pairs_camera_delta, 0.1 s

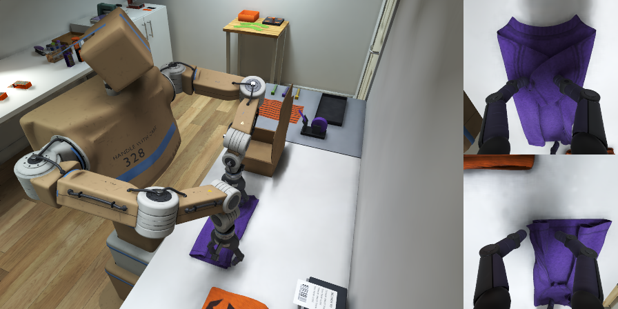R -22 346 1013, -1 76 65, -92 -27 30, 47, tips 0 -32 146, 0 32 146. L 6 187 1197, -1 77 64, 92 26 -31, 41, tips 0 29 146, 0 -29 146. Base. Camera 947, 0 -76 -64

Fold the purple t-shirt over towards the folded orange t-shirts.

R: position x=-1 y=-1 z=-1 grip=-2 thumb thumb_x=+0 thumb_y=+1 thumb_z=+0 index index_x=+0 index_y=-1 index_z=+0 | L: position x=-2 y=-1 z=+0 grip=-2 thumb thumb_x=+0 thumb_y=-1 thumb_z=+0 index index_x=+0 index_y=+1 index_z=+0 | base forward=+0 left=+0 turn_left=+0.0
